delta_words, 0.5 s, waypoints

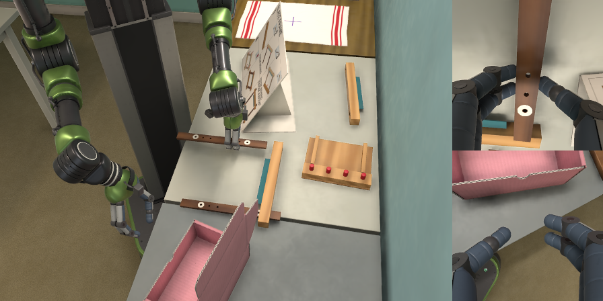R -269 876 517, 26 87 -43, -56 -23 -80, 38, tips 0 -28 145, 12 27 146, -12 27 146. L -33 961 859, 0 100 -2, 23 2 97, 21, tips 0 19 145, 12 -19 146, -12 -18 147. Base. Camera 1008, -5 76 65, 100 6 0

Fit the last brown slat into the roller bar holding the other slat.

R right 0 open 1t500500500i500500500m500500500 L right 9 down 26 near 3 tipleft 1 close 15t500488496i500510496m500512496 B500500500
